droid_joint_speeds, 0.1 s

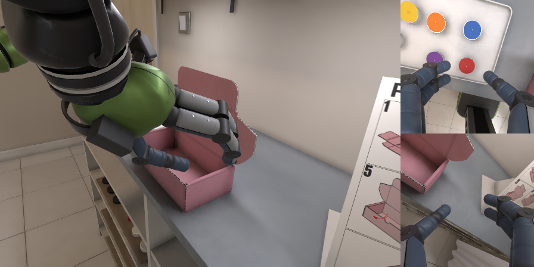R joints 5 -24 137 26 -96 37, 427 -200 173, 75 -5 -66, 44 -71 55, 50, tips 0 -34 145, 12 33 147, -12 33 146. L joints 19 3 104 42 -100 86, 514 291 90, 21 4 -98, 16 -99 0, 49, tips 0 33 146, 12 -33 146, -12 -33 147. Torso joints 747. Base. Camera 277 -385 313, 56 71 -42, 80 -60 5

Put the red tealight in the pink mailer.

[0.00, 0.00, 0.00, 0.00, 0.00, 0.00, 0.60, 0.000, 0.000, 0.000, 0.000, 0.000, 0.000, 0.000, 0.000, 0.000, 0.00, -0.03, -0.08, -0.01, 0.08, -0.08, 0.60, 0.000, 0.026, 0.000, 0.000, -0.020, 0.000, 0.000, -0.014, 0.001, 0.000, 0.000, 0.000, 0.00]
